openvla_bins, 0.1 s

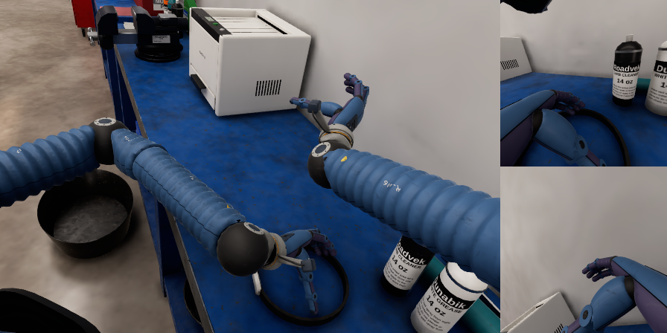R 163 -173 768, -34 -58 74, 92 -37 13, 116, tips 15 -27 139, 23 111 142, 6 111 142, -11 111 137. L 149 231 699, 54 75 38, -37 62 -70, 116, tips 15 31 136, 23 -111 142, 6 -114 141, -11 -112 137. Camera 617, 11 -80 -59

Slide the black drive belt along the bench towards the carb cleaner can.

128 128 128 128 128 128 255 128 128 128 128 128 128 128 128 128 128 128 128 125 117 121 128 128 128 255 128 127 128 128 128 128 128 130 129 128 128 128
